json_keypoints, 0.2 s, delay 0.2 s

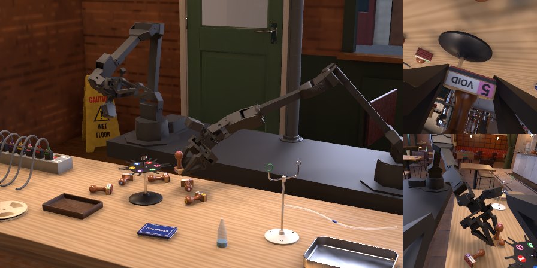R 320 -303 292, -2 100 -5, 94 3 33, 66. L 411 -91 83, 61 -48 -63, 57 82 -8, 39. Camera 1800 867 689, -81 -52 -28, -54 84 -1
{"right": {"points": [322.3, -422.4, 297.2, 279.5, -304.0, 277.3, 360.5, -301.1, 306.0]}, "left": {"points": [337.4, -32.9, 158.6, 427.3, -66.6, 80.7, 393.7, -115.1, 85.4]}}

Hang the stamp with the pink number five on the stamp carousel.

{"right": {"points": [322.4, -422.4, 297.3, 279.7, -303.9, 277.3, 360.7, -301.1, 306.0]}, "left": {"points": [338.9, -35.3, 158.0, 426.8, -73.6, 81.7, 398.6, -113.8, 85.3]}}
